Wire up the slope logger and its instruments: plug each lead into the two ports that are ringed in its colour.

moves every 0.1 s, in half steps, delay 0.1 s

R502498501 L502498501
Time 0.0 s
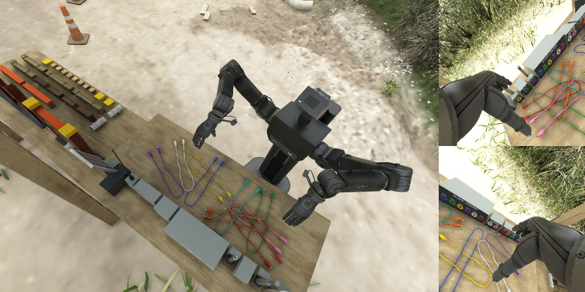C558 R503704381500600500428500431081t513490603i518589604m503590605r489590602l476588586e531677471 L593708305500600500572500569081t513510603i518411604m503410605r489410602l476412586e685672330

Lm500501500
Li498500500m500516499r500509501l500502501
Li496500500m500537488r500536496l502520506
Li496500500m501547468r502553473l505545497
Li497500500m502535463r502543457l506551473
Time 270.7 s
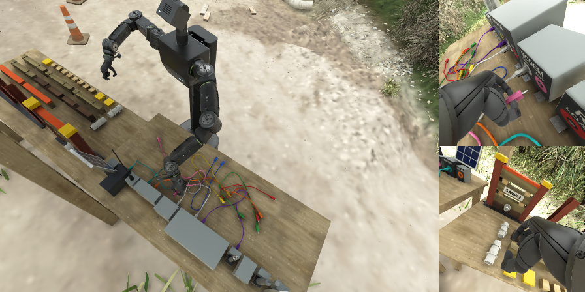C558 R342753526520597484437500422015t514520591i514559592m506537562r492534556l482533550e376705621 L466787346473595485417485553003t515472590i515450592m506462552r492465548l482465543e508709412

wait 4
L495500496
L491500489500502500500
L486500483
L486500480
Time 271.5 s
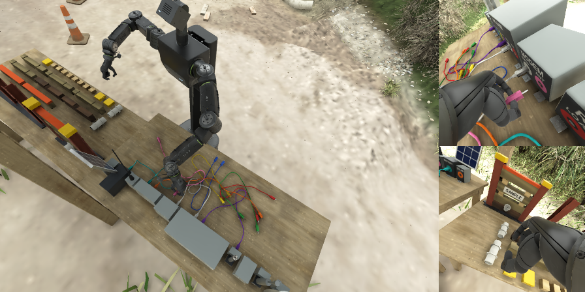C558 R342753526520597484437500422015t514520591i514559592m506537562r492534556l482533550e376705621 L465787345473595486417485553003t515472590i515450592m506462552r492465548l482465543e506709411

L486500483500502500500
L489498485
L492498488
L494498489
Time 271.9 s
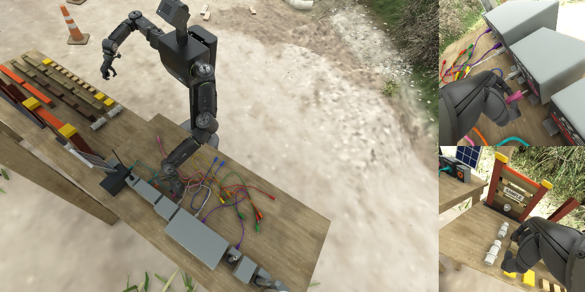C558 R342753526520597484437500422015t514520591i514559592m506537562r492534556l482533550e376705621 L463787342473595486417485554003t515472590i515450592m506462552r492465548l482465543e502710411

L495500490
L495500490
hold
hold
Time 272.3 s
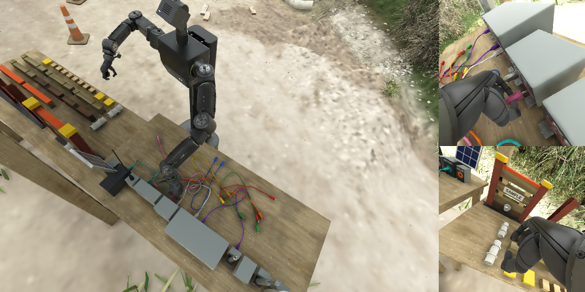C558 R342753526520597484437500422015t514520591i514559592m506537562r492534556l482533550e376705621 L462787340473595486417485554003t515472590i515450592m506462552r492465548l482465543e500711411

L500498500
hold
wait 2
L498498499
L497498495
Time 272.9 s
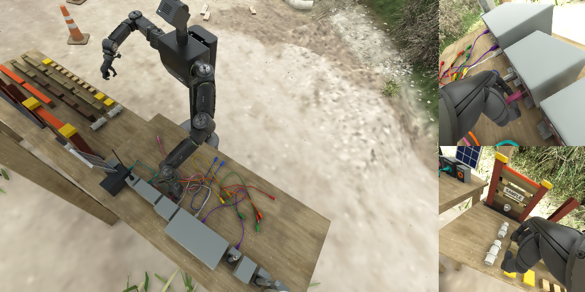C558 R342753526520597484437500422015t514520591i514559592m506537562r492534556l482533550e376705621 L461787340473595486417485554003t515472590i515450592m506462552r492465548l482465543e500711411

L494498492
L492498491
L489500491
L489500491
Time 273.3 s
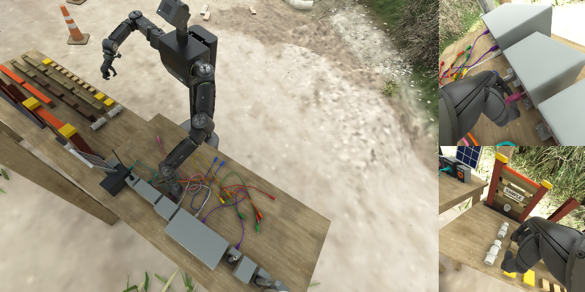C558 R342753526520597484437500422015t514520591i514559592m506537562r492534556l482533550e375705621 L461787339473595486417485554003t513472590i515450592m506462552r492465548l482465543e498712411

L488500490
L489500491
L488498492t505479487i506522482r500499499
L487500491
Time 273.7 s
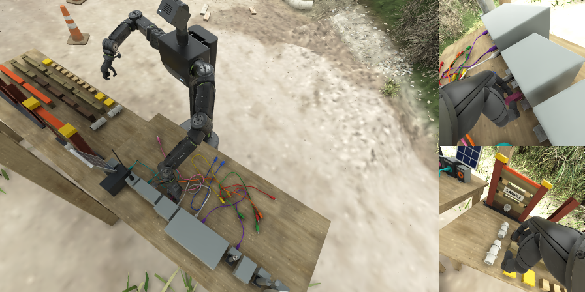C558 R342753527520597484437500422015t514520591i514559592m506537562r492534556l482533550e375705621 L460787338473595486417485554003t513472590i515450592m506462552r492465547l482465543e496713412

L485500490
L484500488t505479486i505522483
hold
hold
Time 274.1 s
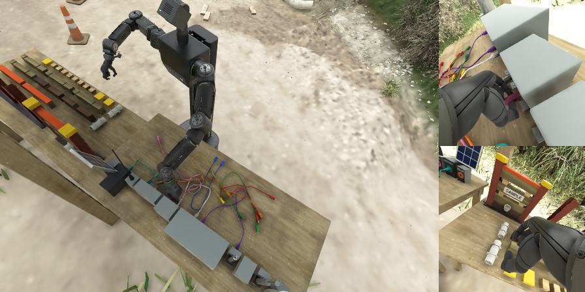C558 R342753527520597483437500422015t514520591i514559592m506537562r492534556l482533550e375705621 L460787337473595486417485553003t511471589i515450592m506462552r492464547l482465543e494713412

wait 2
L487502497
L486504498
hold
L485502495
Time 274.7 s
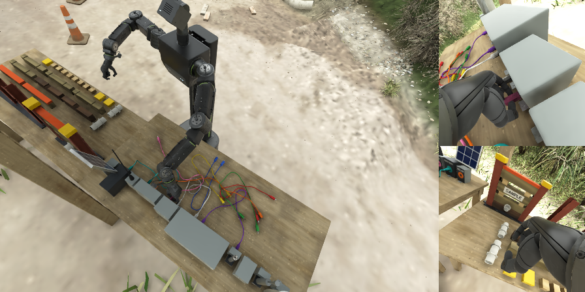C558 R342753527520597484437500422015t514520591i514559592m506537562r492534556l482533550e375705621 L460787337473595485417485553003t511471589i515450592m506462552r492464547l482465543e494713412

L484502494
L484502491
hold
L484502491
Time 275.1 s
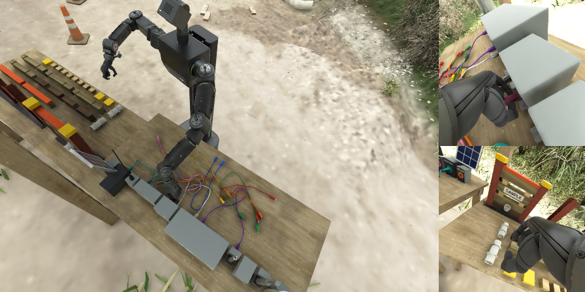C558 R342753527520597483437500422015t514520591i514559592m506537562r492534556l482533550e375705621 L459787337473595485417485553003t511471589i515449592m506462552r492464547l482465543e493714412

hold
hold
hold
L493500496t507482489i505521485
L502498501t505486493i503516490
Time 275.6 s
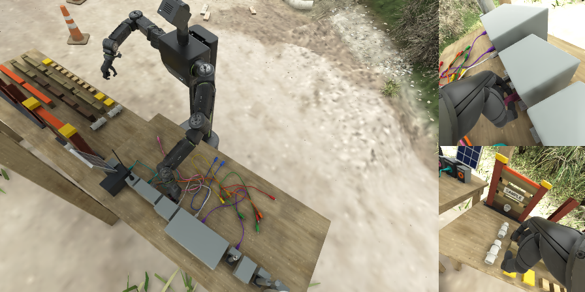C558 R342753527520597483437500422015t514520591i514559592m506537562r492534556l482533550e375705621 L459787337473595485417485553002t510471589i515449592m506462552r492464547l482465543e493714412

L505498504t502495498i501506497
L503498505t500501500i499500500e513488498
L502500504i500499500
L502500504t500502500i500499500
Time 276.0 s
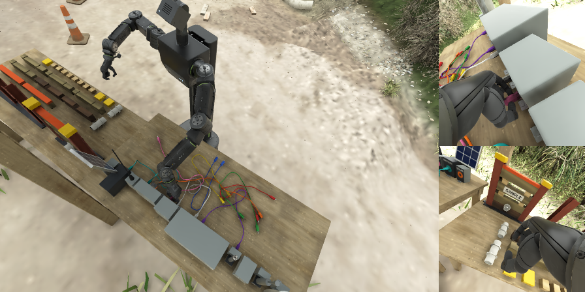C558 R341753526520597484437500422015t514520591i514559592m506537562r492534556l482533550e375705621 L459787338473595486417485554005t510473589i515447592m506462552r492464547l482465543e496712411

Lt500502500i500499500
L503498505t500505501i499496499m500500502r500501501l500500501
L506500511t502505501i499496499m500501505r500502503l500501503
L513500519t504503501i500497499r500501505
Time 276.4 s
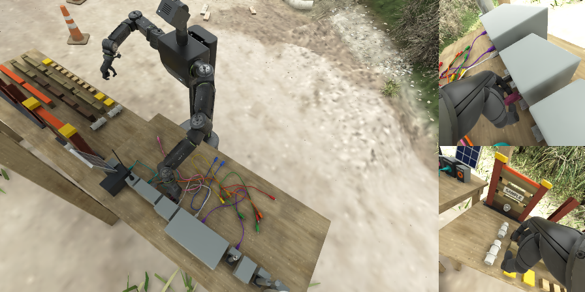C558 R341753526520597484437500422015t514520591i514559592m506537562r492534556l482533550e376705621 L460787338473595486417485554011t510477590i514444592m506463555r492465548l482466544e496712411

L517502526m500500505r500501504l501501504
L519502527i500499500m500500505
L513502522r500500502l500501503
Li500501500m500500503r500500502l500501502
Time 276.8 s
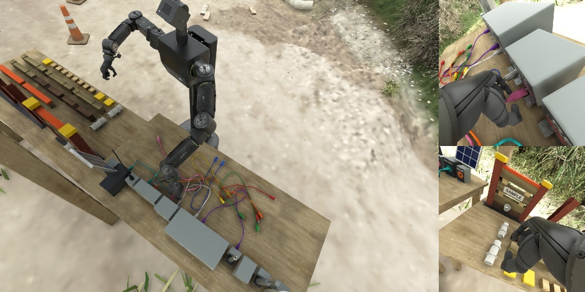C558 R342753526520597484437500422015t514520591i514559592m506537562r492534556l482533550e376705621 L462788342473595486417485554013t514478590i514443591m506463561r492466552l482467548e502710411

hold
Lt501497500i500502500r500500502l500500501
Lt501495500i501505500
hold
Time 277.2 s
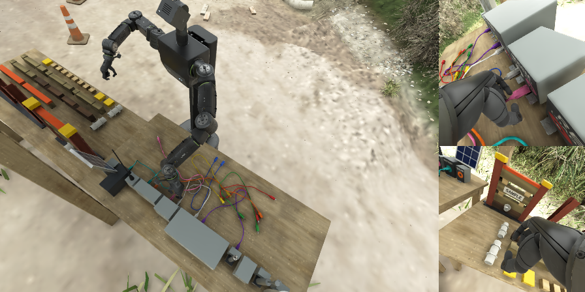C558 R342753526520597484437500422015t514520591i514559592m506537562r492534556l482533550e376705621 L462788342473595486417485554009t514476590i515445591m506463562r492466555l482467550e502710411

Li500505500
Li500505500
Lt500499500i500505500
L502498501t500498500i501505500
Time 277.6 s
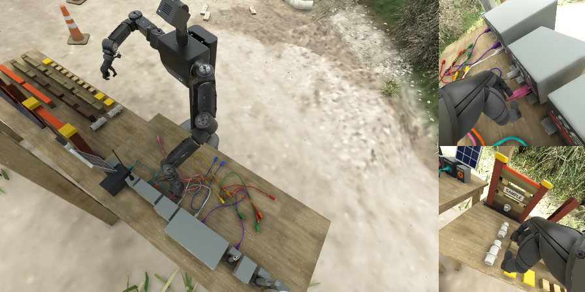C558 R342753526520597484437500422015t514520591i514559592m506537562r492534556l482533550e376705621 L462788342473595486417485554003t515473590i515451592m506463562r492466555l482467550e502710411

Lt500497500i500503500
Lt500496500i500499500
Lt500496500
Lt500498498i501504498
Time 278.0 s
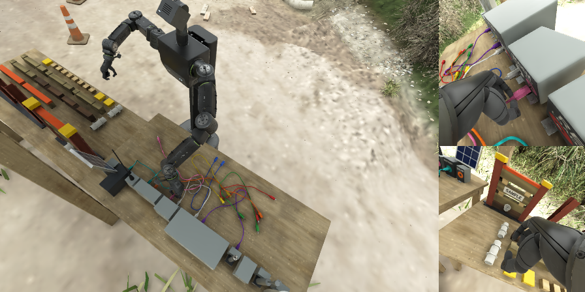C558 R342753526520597484437500422015t514520591i514559592m506537562r492534556l482533550e376705621 L462788342473595486417485554000t515470591i515452592m506463562r492466555l482467550e502710411

Lt501495496i502510495m500500497r500500498l501500498
hold
Lt501493497r500500497
Li501508496m500500497l501500498
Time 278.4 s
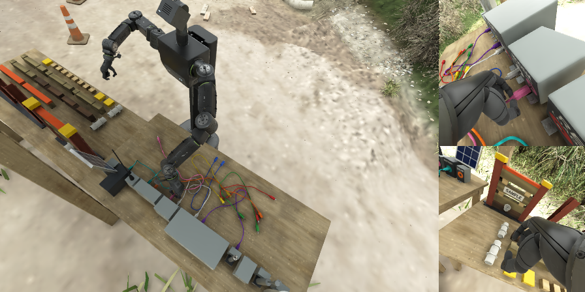C558 R342753526520597484437500422015t514520591i514559592m506537562r492534556l482533550e376705621 L463788342473595486417485554000t515470590i517455591m506463560r492466553l483467548e502710411

L500498500r500500498
Lt501491496i501509495m500500497r500500498l500500498
Lt501489495i501511494m500500497r500500498l500500498
Lt501488493i502513492r500500498l500500498
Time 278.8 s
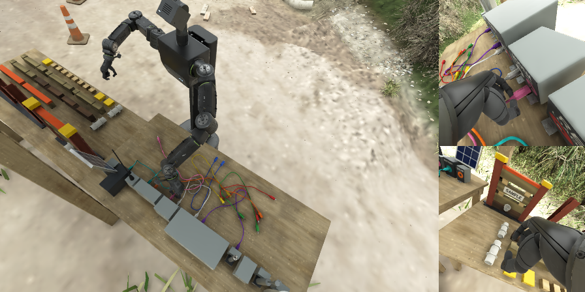C558 R342753526520597484437500422015t514520591i514559592m506537562r492534556l482533550e376705621 L463788342473595486417485554000t515469590i516455591m506463556r492466551l483467546e502710411

L498498499t502486492i503514491m500500498r499500498l500500498
L497498497t502485491i503515489m500500498
L494496495r500499498l500499499
L492498493m500499499r500499499
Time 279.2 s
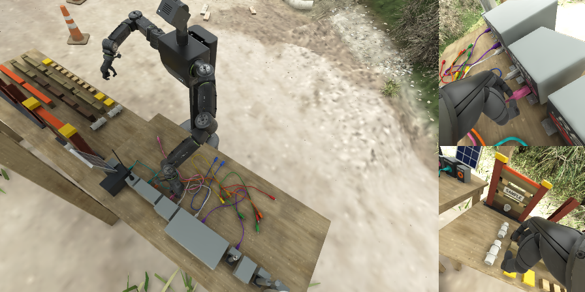C558 R342753526520597484437500422015t514520591i514559592m506537562r492534556l482533550e376705621 L463788342473595486417485554000t514468589i516455591m506463553r492466548l482467544e502710411

L489498491r500499499
L488498490
L485498487
L483498486
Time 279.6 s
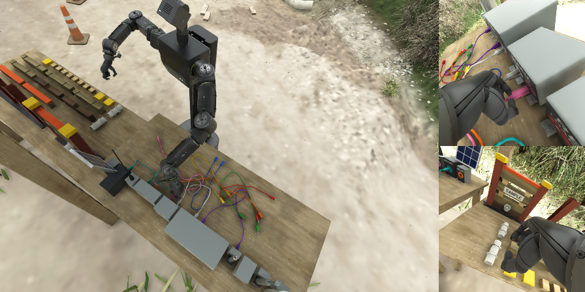C558 R342753527520597484437500422015t514520591i514559592m506537562r492534556l482533550e375705621 L462788342473595486417485554000t513467588i516455591m506462553r492465548l482466544e500711411

L482498484
L480498483
L479498484
L479498484
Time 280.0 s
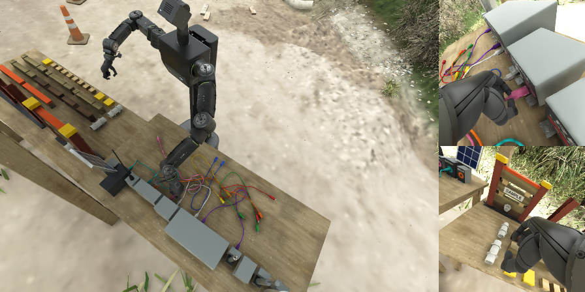C558 R342753527520597483437499422015t514520591i514559592m506537562r492534556l482533550e375705621 L462788341474595485417485553000t512466587i516454591m506462553r492465548l482466544e499712411

hold
hold
hold
L484498488
L487498491
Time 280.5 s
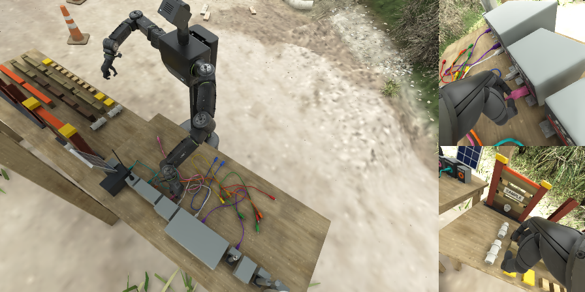C558 R342753527520597483437499422015t514520591i514559592m506537562r492534556l482533550e375705621 L462788341473595485417485553000t512466587i516454591m506462553r492465548l482466544e499712411

L491496495
L493496496
L491496495
L487496491
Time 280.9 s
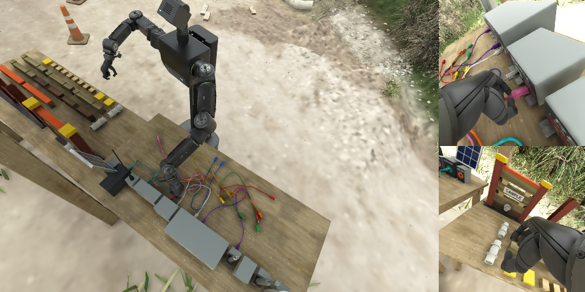C558 R342753527520597484437500422015t514520591i514559592m506537562r492534556l482533550e375705621 L462788342473595485417485554000t513466587i516454592m506462553r492465548l482466544e500711411

L485496490
L483496486
L482496484
L480496483
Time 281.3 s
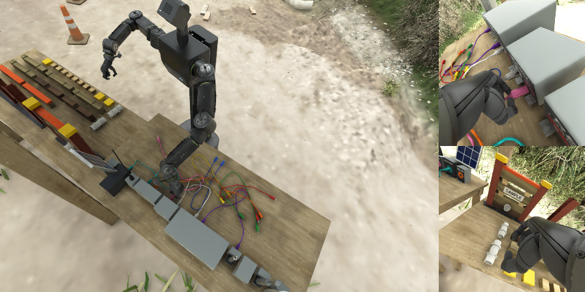C558 R342753527520597483437500422015t514520591i514559592m506537562r492534556l482533550e375705621 L462788342473595486417485553000t513465587i516454592m506462553r492465548l482466544e499712411

L480496483
hold
hold
hold
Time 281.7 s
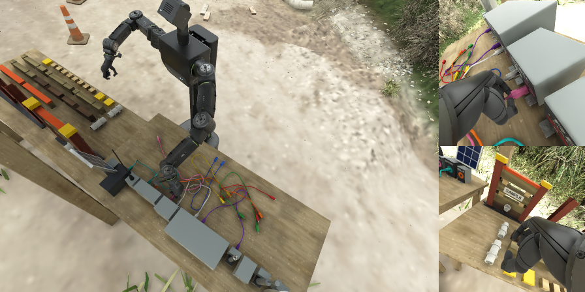C558 R342753527520597483437499422015t514520591i514559592m506537562r492534556l482533550e375705621 L462788341473595485417485553000t513465587i516454592m506462553r492465548l482466544e499712411

L485496487
L489496491
L492496493
L494496495
L492496493
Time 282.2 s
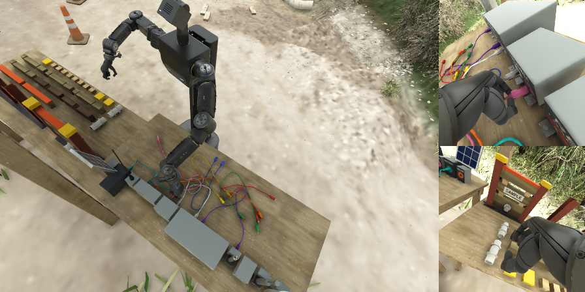C558 R342753527520597483437500422015t514520591i514559592m506537562r492534556l482533550e375705621 L462788342473595485417485553000t513465587i516454592m506462553r492465548l482466544e500712411

L488496490
L485496487
L482496484
L480496480
